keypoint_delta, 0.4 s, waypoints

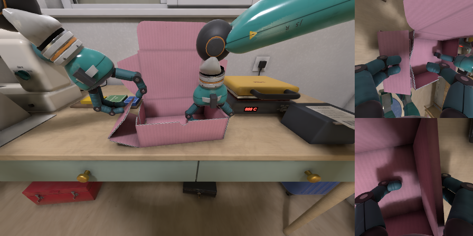R 100 221 330, 11 97 21, 99 -12 1, 46, tips 0 -32 129, 12 31 131, -12 31 131. L -124 134 300, 47 80 36, 85 -52 5, 47, tips 0 32 130, 12 -31 131, -12 -34 132. Base. Head 0 31. Camera 988, 0 52 85, 100 0 0

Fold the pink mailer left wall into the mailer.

R498513499497503500516497499t500490506i500500500m500499499 L463453497469529498468507495t500500500i500500499m500502499 B500500500
